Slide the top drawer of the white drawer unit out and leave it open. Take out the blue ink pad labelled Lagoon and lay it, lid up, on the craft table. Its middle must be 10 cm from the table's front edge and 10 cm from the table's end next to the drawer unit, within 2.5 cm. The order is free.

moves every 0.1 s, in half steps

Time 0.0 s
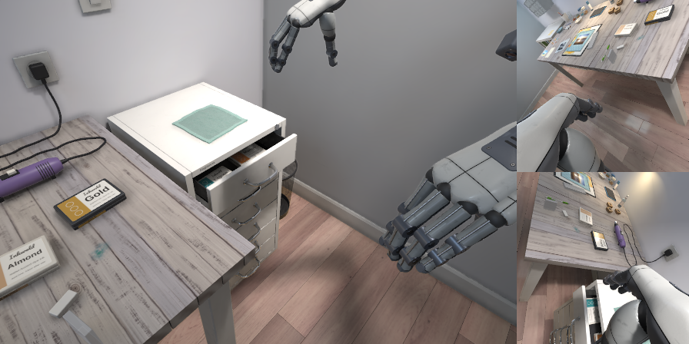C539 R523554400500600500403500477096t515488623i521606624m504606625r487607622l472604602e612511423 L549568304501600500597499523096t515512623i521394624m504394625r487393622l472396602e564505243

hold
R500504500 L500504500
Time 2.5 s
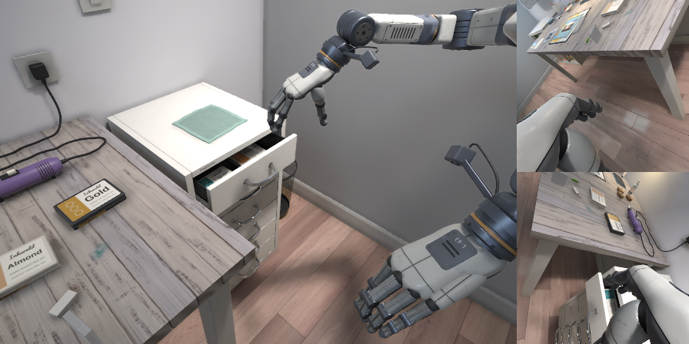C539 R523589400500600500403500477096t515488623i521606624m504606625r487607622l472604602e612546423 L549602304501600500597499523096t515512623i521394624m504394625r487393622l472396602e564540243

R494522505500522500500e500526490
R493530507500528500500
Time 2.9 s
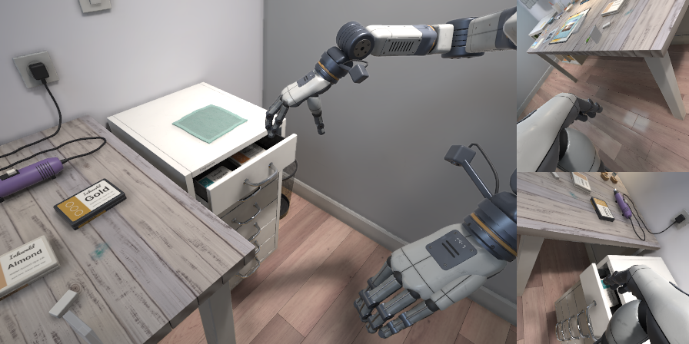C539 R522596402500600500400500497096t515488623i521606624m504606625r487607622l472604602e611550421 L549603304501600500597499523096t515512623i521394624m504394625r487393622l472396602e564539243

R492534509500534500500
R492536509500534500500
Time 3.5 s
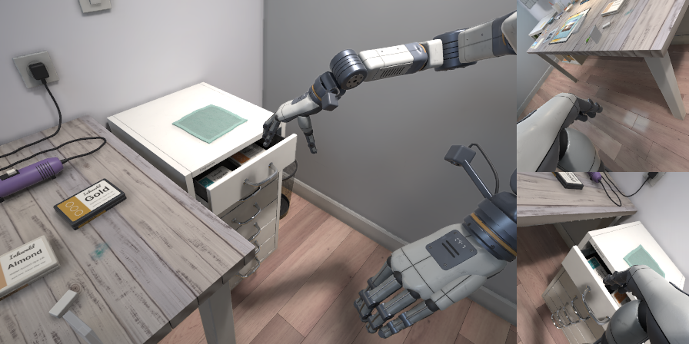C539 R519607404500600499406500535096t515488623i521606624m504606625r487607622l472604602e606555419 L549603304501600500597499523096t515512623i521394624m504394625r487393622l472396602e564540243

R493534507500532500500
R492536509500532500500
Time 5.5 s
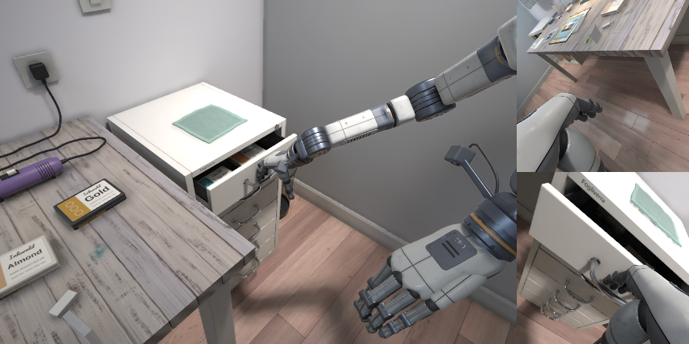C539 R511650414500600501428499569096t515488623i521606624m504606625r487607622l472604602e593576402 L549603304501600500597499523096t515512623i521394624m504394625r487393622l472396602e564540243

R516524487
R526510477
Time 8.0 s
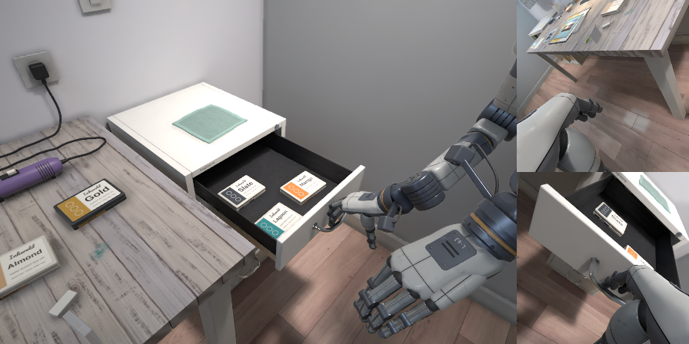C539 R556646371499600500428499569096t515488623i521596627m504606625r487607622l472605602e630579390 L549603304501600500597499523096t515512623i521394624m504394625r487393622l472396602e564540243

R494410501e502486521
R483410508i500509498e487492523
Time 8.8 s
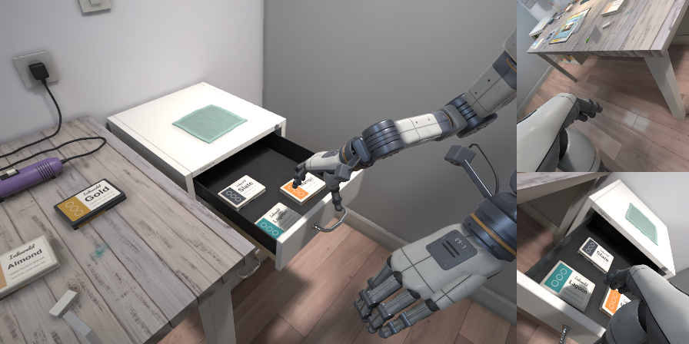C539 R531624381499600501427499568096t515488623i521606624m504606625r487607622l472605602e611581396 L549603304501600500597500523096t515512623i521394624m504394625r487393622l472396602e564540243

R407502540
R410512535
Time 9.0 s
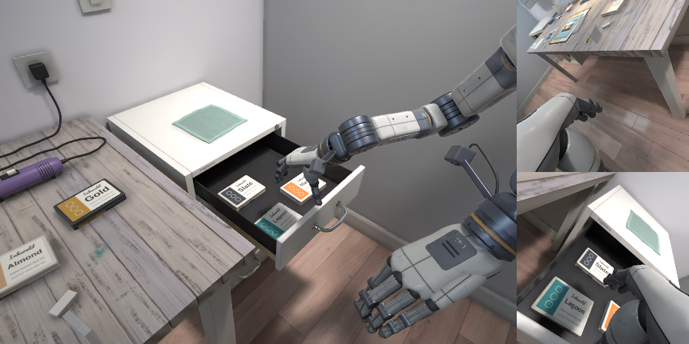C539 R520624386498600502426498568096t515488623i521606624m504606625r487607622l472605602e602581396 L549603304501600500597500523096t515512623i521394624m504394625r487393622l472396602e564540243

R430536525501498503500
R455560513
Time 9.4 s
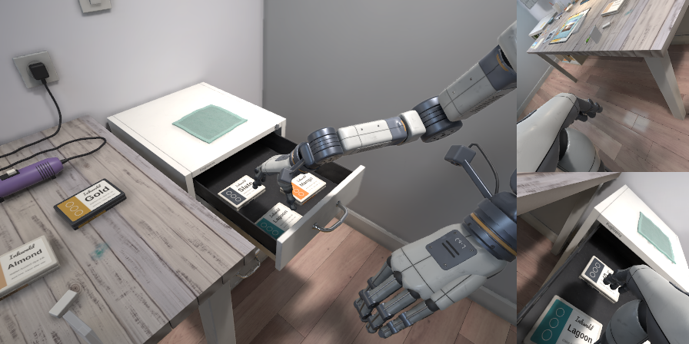C539 R509636389498600502426497567096t515488623i521606624m504606625r487607622l472605602e595583392 L549603304501600500597500523096t515512623i521394624m504394625r487393622l472396602e564540243

R512562486
R510542490e506506492
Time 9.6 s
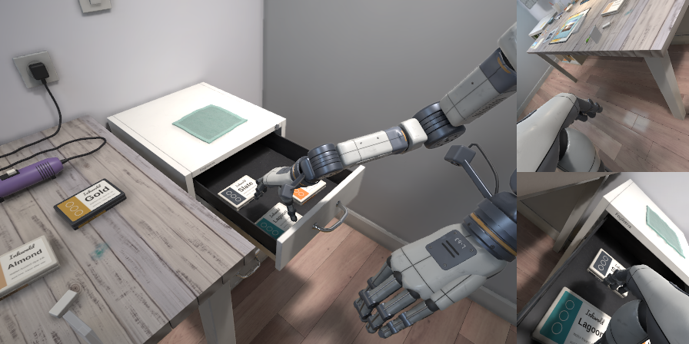C539 R510643388497600502426497567096t515488623i521606624m504606625r487607622l472605602e595585390 L549603304501600500597499523096t515512623i521394624m504394625r487393622l472396602e564540243

R506522495
hold
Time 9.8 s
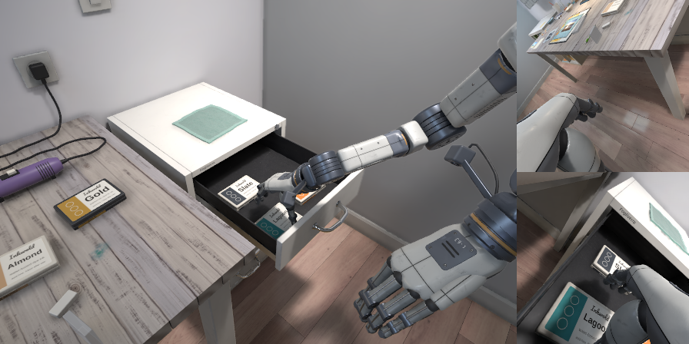C539 R511645387497600502426496567096t515488623i521606624m504606625r487607622l472605602e595585390 L549603304501600500597499523096t515512623i521394624m504394625r487393622l472396602e564540243

hold
R502512497
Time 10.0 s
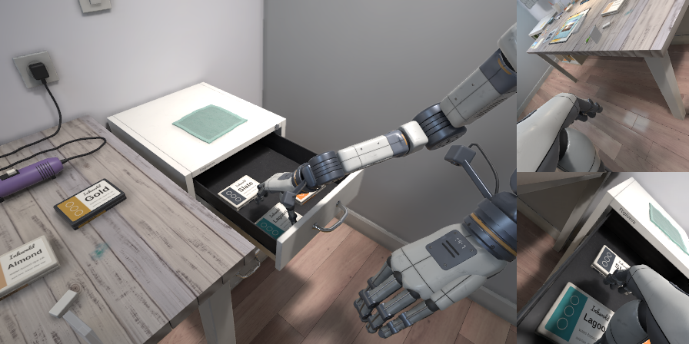C539 R511645387497600502426496567096t515488623i521606624m504606625r487607622l472605602e595585389 L549603304501600500597499523096t515512623i521394624m504394625r487393622l472396602e564540243

R503522495
R502522497
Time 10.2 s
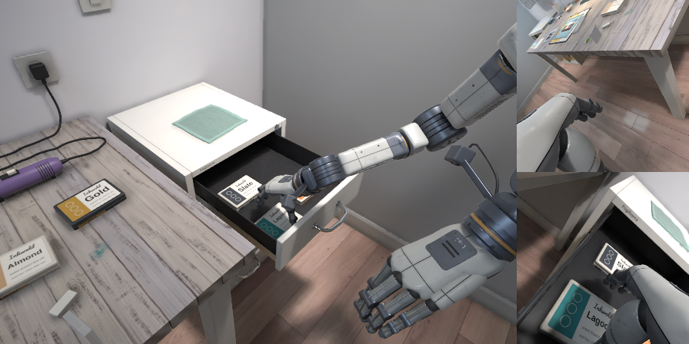C539 R511648386497600502426496567096t515488623i521606624m504606625r487607622l472605602e595586388 L549603304501600500597499523096t515512623i521394624m504394625r487393622l472396602e564540243

R501522498
R501524498
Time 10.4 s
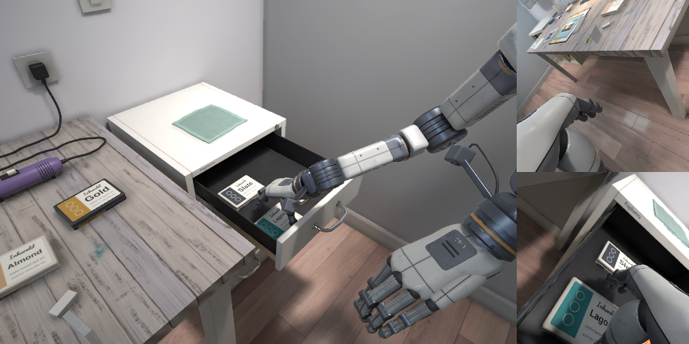C539 R511650386497600502426496567096t515488623i521606624m504606625r487607622l472605602e595586388 L549603304501600500597499523096t515512623i521394624m504394625r487393622l472396602e564540243

R501522498
R500520500
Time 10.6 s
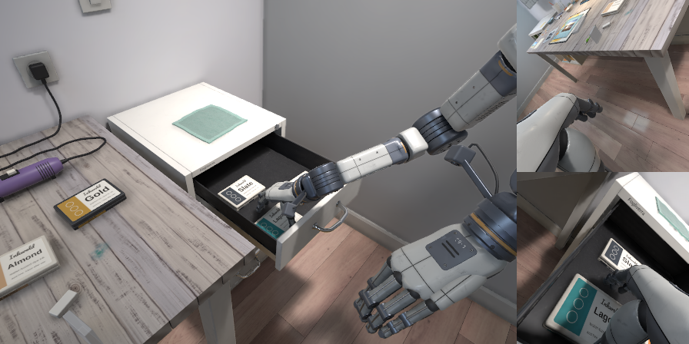C539 R511653386497600502426496567096t515488623i521606624m504606625r487607622l472605602e595586387 L549603304501600500597499523096t515512623i521394624m504394625r487393622l472396602e564540243

R500518500
R500512500
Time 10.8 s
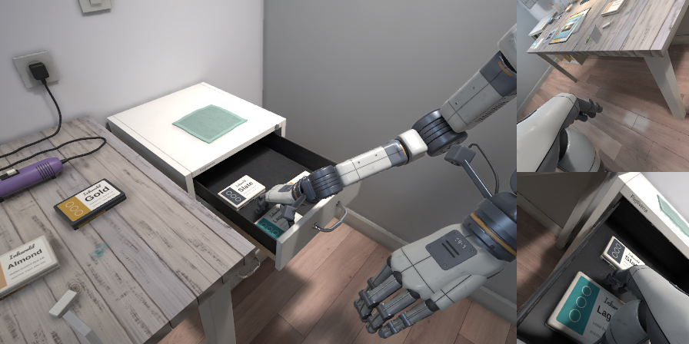C539 R511655386497600502426496567096t515488623i521606624m504606625r487607622l472605602e594587386 L549603304501600500597499523096t515512623i521394624m504394625r487393622l472396602e564540243

hold
hold
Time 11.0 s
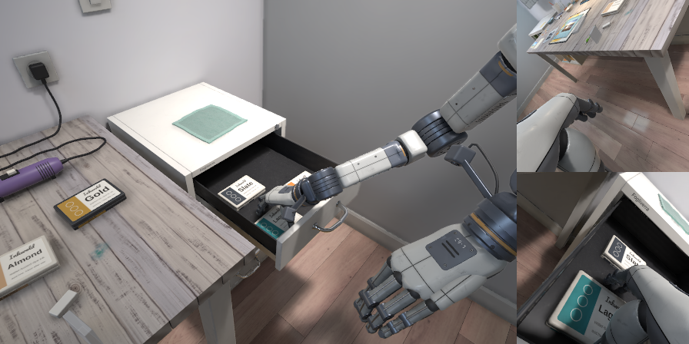C539 R511656386497600502426496567096t515488623i521606624m504606625r487607622l472605602e594587386 L549603304501600500597499523096t515512623i521394624m504394625r487393622l472396602e564540243

hold
Rt500505501i500490501m500495500r500495500l500496502
R501502498
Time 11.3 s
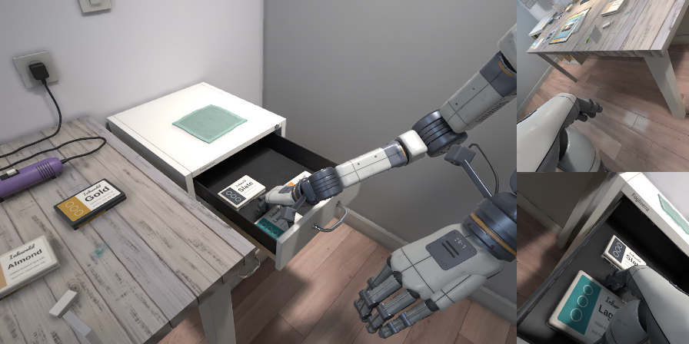C539 R511656386497600502426496567096t515490624i521600625m504604625r488604622l472602603e594587386 L549603304501600500597499523096t515512623i521394624m504394625r487393622l472396602e564540243

Rt500506501i500492501m500495500r500495500
Rt500507500i500494500m500495500r500495500
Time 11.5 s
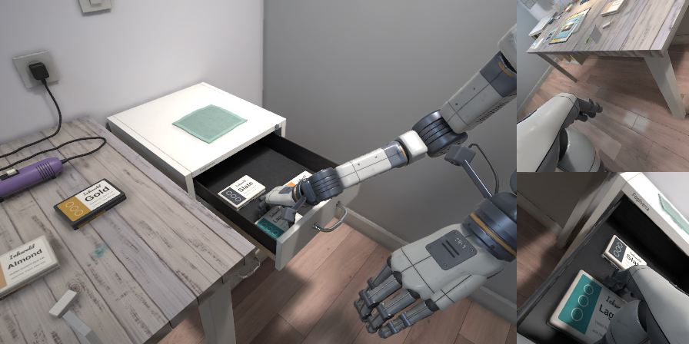C539 R511656386497600502426496567090t515494624i521596625m504601625r488601622l472601604e594587385 L549603304501600500597499523096t515512623i521394624m504394625r487393622l472396602e564540243

R503500499t500506500i500494500m500495500r500495500
Rt500505500i500494500m500495500r500495500l500504498
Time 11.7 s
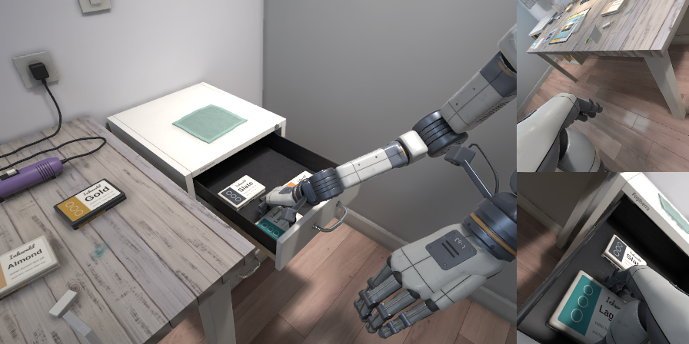C539 R512656386497600502426496567084t515496624i521593625m504598625r488597622l472601604e595587385 L549603304501600500597499523096t515512623i521394624m504394625r487393622l472396602e564540243

Rt500500501i500500501m500495500r500495500
Rm500495500r500495500
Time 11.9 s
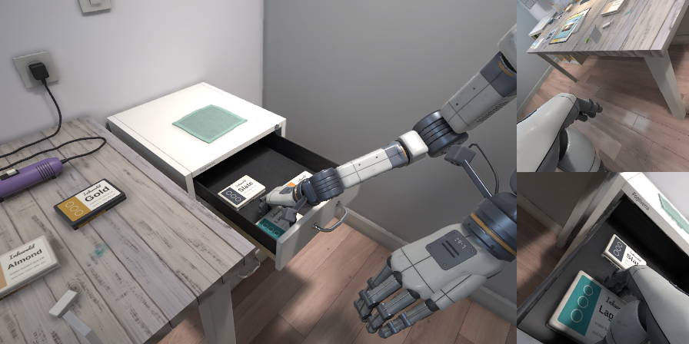C539 R512656386497600502426496567084t515495624i521594625m504595625r488595622l472604602e595587385 L549603304501600500597499523096t515512623i521394624m504394625r487393622l472396602e564540243

Rm500495500r500495500
Rt500501500i500501500m500495500r500495500
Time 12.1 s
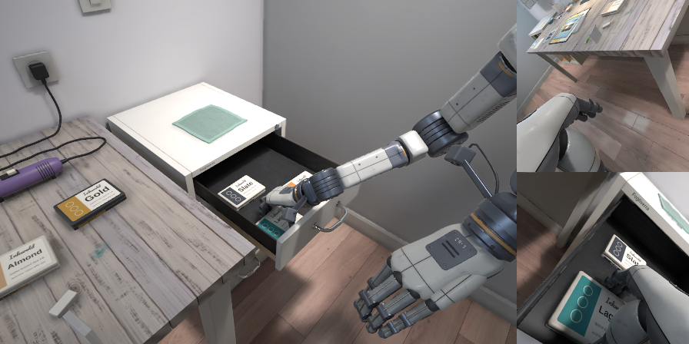C539 R512656386497600502426496567084t515494624i521594626m504593625r488592622l472605602e595587385 L549603304501600500597499523096t515512623i521394624m504394625r487393622l472396602e564540243

Rt500509501i500498500m500499500r500499500
Rt500518502i500493500m500498500r500499500l500499500
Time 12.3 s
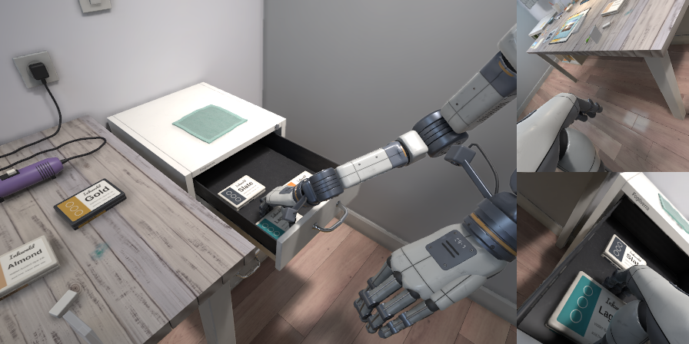C539 R512656386497600502426496567083t515495624i521594626m504592625r487592622l472605602e595587385 L549603304501600500597499523096t515512623i521394624m504394625r487393622l472396602e564540243

R500498500t500526502i500489501m500496500r500498500l500499501
R497486501t500523502m500494500
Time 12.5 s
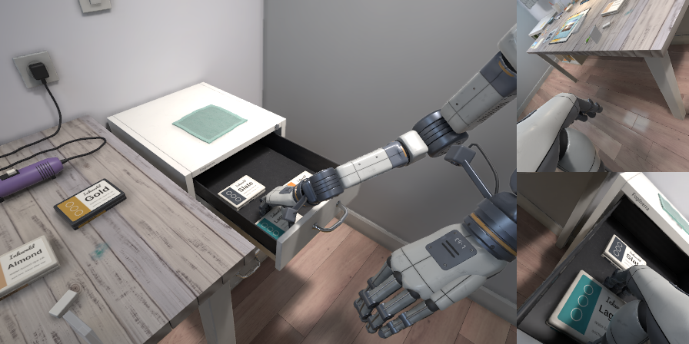C539 R512655386497600502426496567080t516498625i521593626m504594625r487593621l472604602e595587385 L549603304501600500597499523096t515512623i521394624m504394625r487393622l472396602e564540243

R496470502t499522501i500488501m500492500r500496500
R494450505
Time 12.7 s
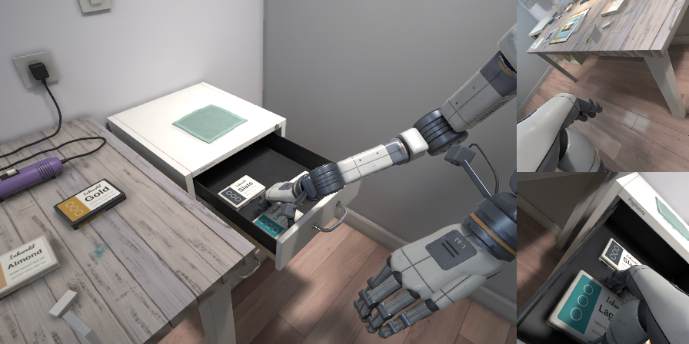C539 R511651386497600502426496567080t516499625i521593626m504593625r487593621l472604603e595587386 L549603304501600500597499523096t515512623i521394624m504394625r487393622l472396602e564540243

R493434507
R490416510500498500500e499482533
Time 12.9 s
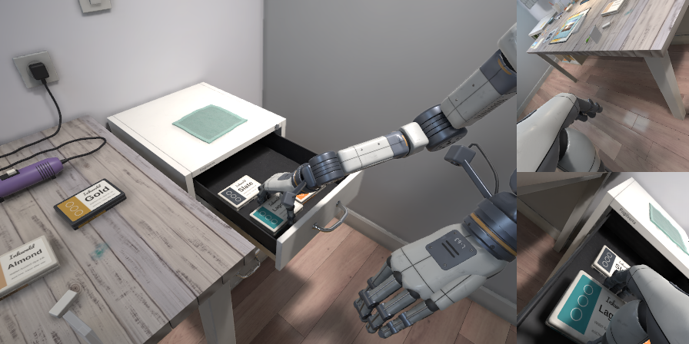C539 R510643387497600502426496567080t516498625i521593626m504593625r487593621l472603603e595586389 L549603304501600500597499523096t515512623i521394624m504394625r487393622l472396602e564540243

R490406510500496500500e494478537
R489400509e489478534
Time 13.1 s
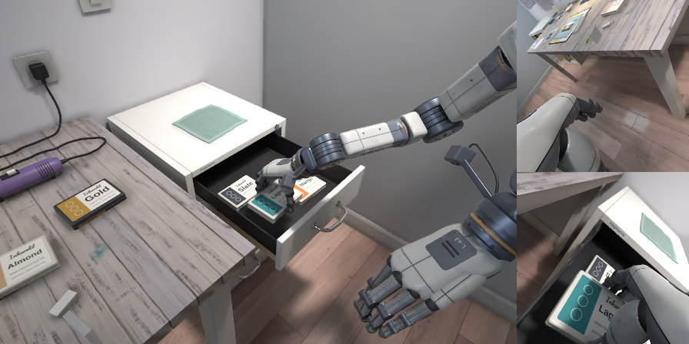C539 R509632388497600502425496566080t516498625i521593626m504593625r487593621l472603603e595583393 L549603304501600500597499523096t515512623i521394624m504394625r487393622l472396602e564540243

R485398507500498500500
R475400495500496500500
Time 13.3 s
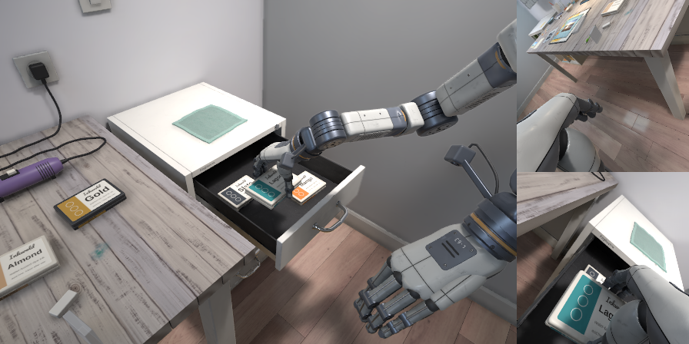C539 R508621388497600502424496565080t516498625i521593626m504593625r487593621l472603603e593581396 L549603304501600500597499523096t515512623i521394624m504394625r487393622l472396602e564540243

R465410481500496500500
R450428460500496500500t498521500r501495501
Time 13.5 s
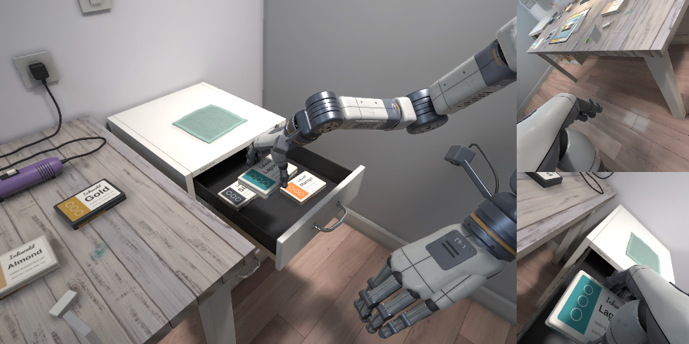C539 R503612386496600502423496564080t516498625i521593626m504593625r487593621l472603603e588580396 L549603304501600500597499523096t515512623i521394624m504394625r487393622l472396602e564540243

R439450441498496499500
R432472429500496500500
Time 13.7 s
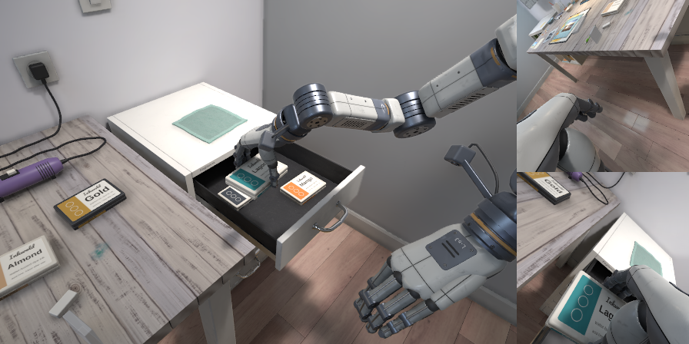C539 R496607378497600502422497563080t515498625i521593626m504593626r488593622l472603603e579579392 L549603304501600500597499523096t515512623i521394624m504394625r487393622l472396602e564540243

R431488424500496500500r500497500
R432498422500496500500
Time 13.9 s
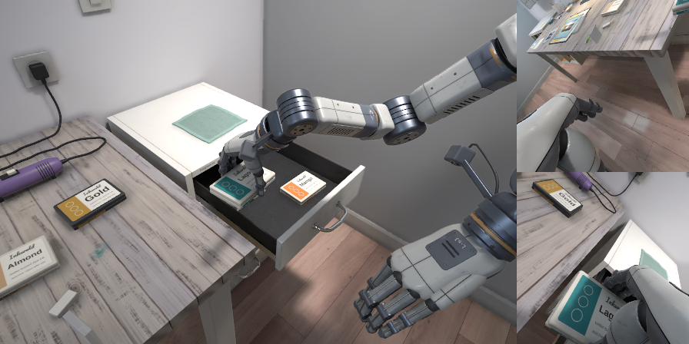C539 R489606370497600502421497562080t515498625i521593626m504593626r488593622l472603603e571579384 L549603304501600500597500523096t515512623i521394624m504394625r487393622l472396602e564540243

R431500421
R431502421499496502500
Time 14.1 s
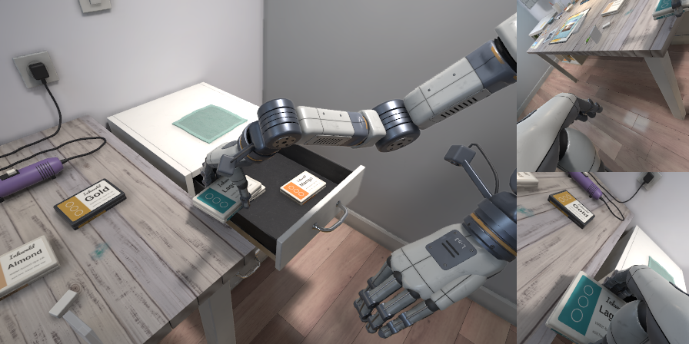C539 R483607363498600502421497561080t514498625i521593626m504593626r487593622l472603603e564577376 L549603304501600500597500523096t515512623i521394624m504394625r487393622l472396602e564540243

R432502422499496502500
R434504423501496503500
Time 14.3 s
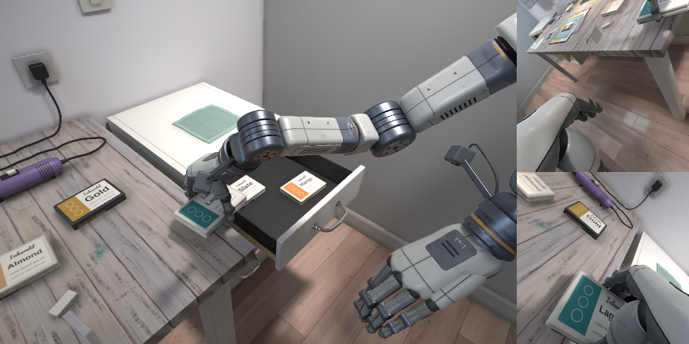C539 R474607353497600502420497560080t514498625i521593626m504593626r487593622l472603603e557574368 L549603304501600500597500523096t515512623i521394624m504394625r487393622l472396602e564540243

R436506424
R445518438499498502500
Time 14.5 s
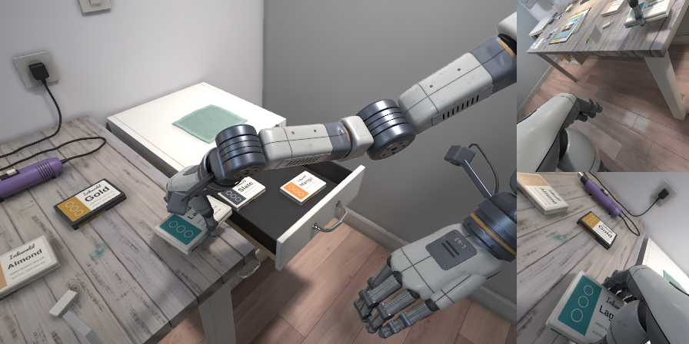C539 R467608344497600502419497559080t514498625i521593626m504593626r487593622l472603603e552569360 L549603304501600500597500523096t515512623i521394624m504394625r487393622l472396602e564540243

R458532454499498502500
R478536475
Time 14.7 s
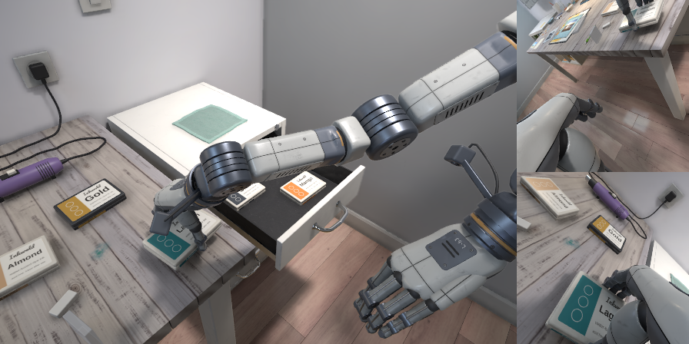C539 R463612340497600502419497558080t514498625i521593626m504593626r487593622l472603603e548564353 L549603304501600500597500523096t515512623i521394624m504394625r487393622l472396602e564540243

R492532490
R499520497t500522501i499489500m501493499
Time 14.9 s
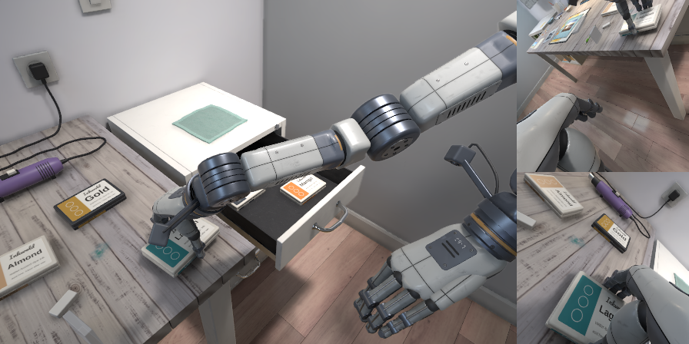C539 R462615339497600502419496558080t514498625i521593626m504593626r487593622l472603603e548563351 L549603304501600500597499523096t515512623i521394624m504394625r487393622l472396602e564540243

hold
hold
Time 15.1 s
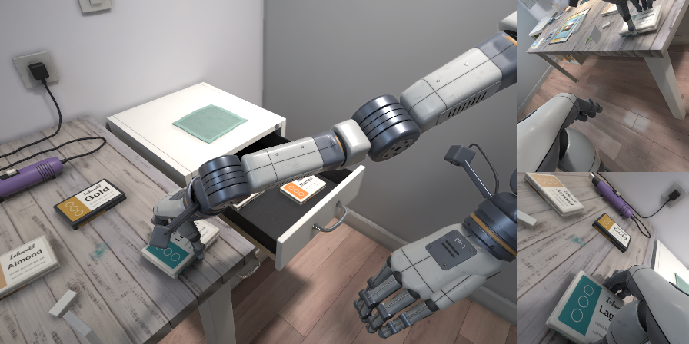C539 R462615339496600502419496558080t514498625i521593626m504593625r487593622l472603603e548563351 L549603304501600500597499523096t515512623i521394624m504394625r487393622l472396602e564540243

hold
R499502502
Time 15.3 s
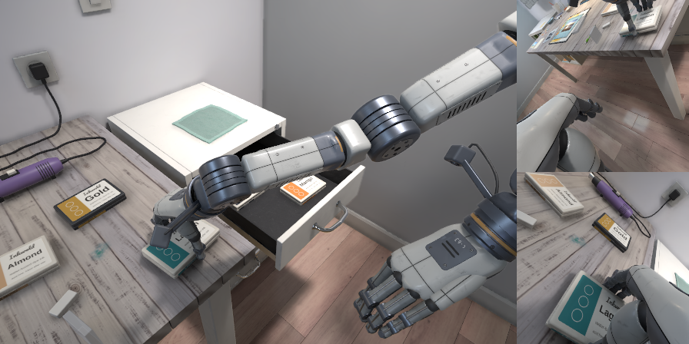C539 R462615339496600501419496558080t514498625i521593625m504593625r487593622l472603603e548563351 L549603304501600500597499523096t515512623i521394624m504394625r487393622l472396602e564540243

R499504502
R499508502
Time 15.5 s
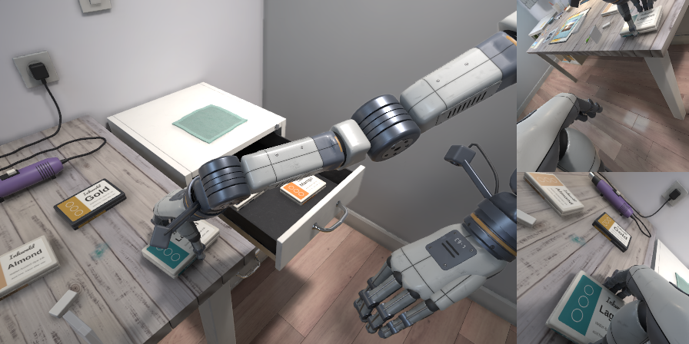C539 R462616340496600501419496558080t514498625i521593625m504593625r487593622l472603603e548563351 L549603304501600500597499523096t515512623i521394624m504394625r487393622l472396602e564540243

R499510502
R500510500
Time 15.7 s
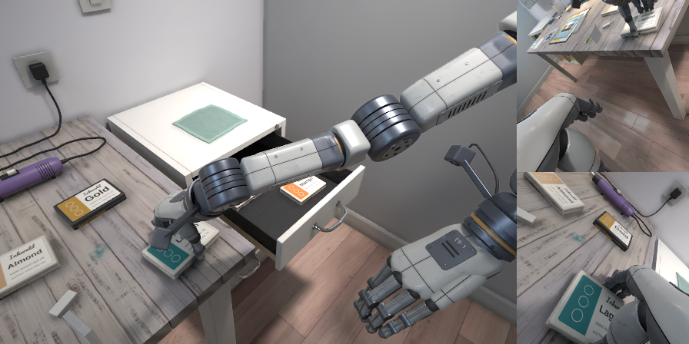C539 R462617340497600501419496558080t514498625i521593625m504593625r487593622l472603603e548563351 L549603304501600500597499523096t515512623i521394624m504394625r487393622l472396602e564540243

R500510500t501522501m500493500
R500510500
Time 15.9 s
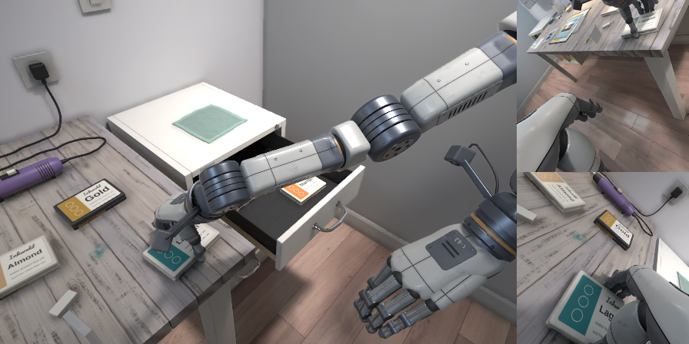C539 R462618340496600501419496558080t515498625i521593625m504593625r487593622l472603603e548563350 L549603304501600500597499523096t515512623i521394624m504394625r487393622l472396602e564540243

R500510500
R500500500
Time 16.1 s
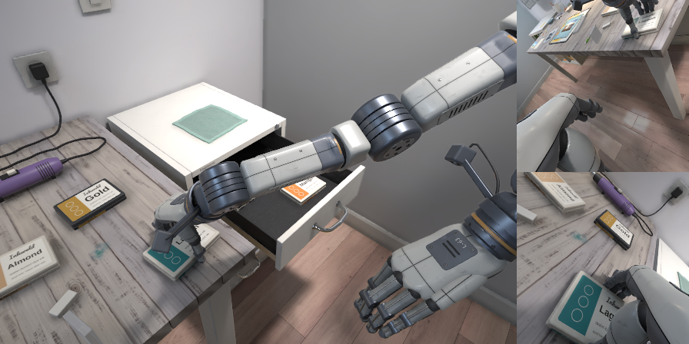C539 R462618340496600501419496558080t515498625i521592625m504593625r487593622l472603603e547562350 L549602304501600500597500523096t515512623i521394624m504394625r487393622l472396602e564540243

hold
R500500500
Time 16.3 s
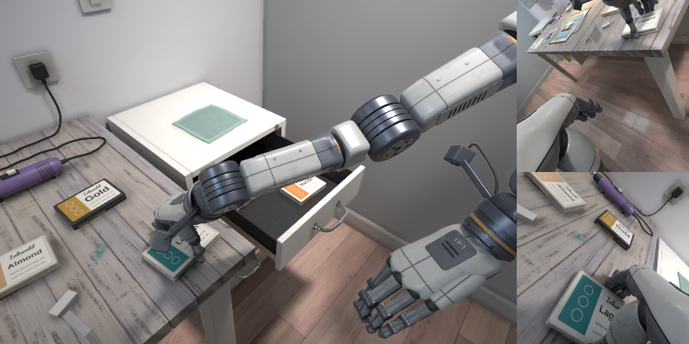C539 R462618340497600501419496558080t515498625i521593625m504593625r487593622l472603603e547562350 L549603304501600500597499523096t515512623i521394624m504394625r487393622l472396602e564540243

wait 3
Rt500516501i500492501m500495500
R500498500t500505501i500497500m500498500r500499500
R500496500t500499500i500501500m500501500r500501500
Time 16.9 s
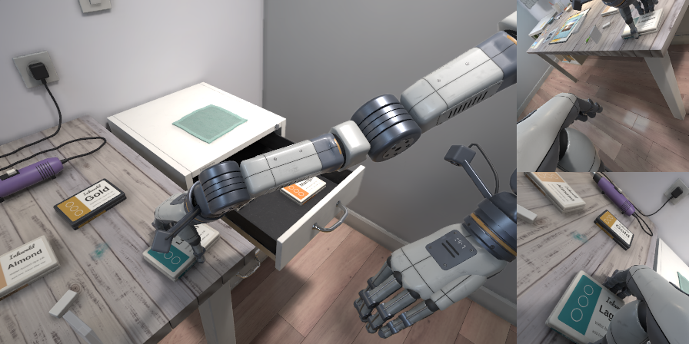C539 R462618340497600501419496558081t515497625i521593626m504593625r487593622l472603603e548562350 L549603304501600500597499523096t515512623i521394624m504394625r487393622l472396602e564540243

R500494500t500497500i500503500m500503500r500503500
R500486500t500496500i500505500m500505500r500505500
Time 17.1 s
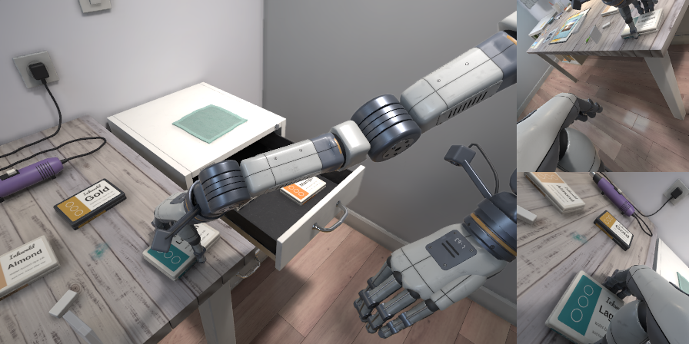C539 R462617340497600501419496558084t515495624i521595625m504594625r487594622l472603603e548563350 L549603304501600500597499523096t515512623i521394624m504394625r487393622l472396602e564540243

R500474500t500492498i500511499m500513500r500513500
R501456498i500509499m500511500r500511500l500501500
